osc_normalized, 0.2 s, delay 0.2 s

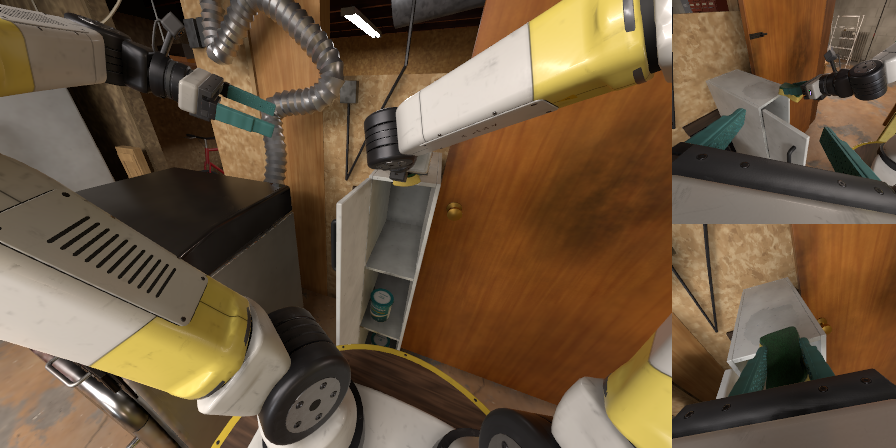R 550 84 1255, 91 -7 -41, -7 -100 0, 46. L 365 363 1380, 57 -72 -38, -82 -53 -23, 110. Camera -54 36 1426, 80 33 -51, 38 -92 0

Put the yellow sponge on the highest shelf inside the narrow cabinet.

[0.011, 0.014, -0.283, -0.001, 0.002, 0.051, 0.19, 0.000, 0.000, 0.000, 0.000, 0.000, 0.000, -1.00]
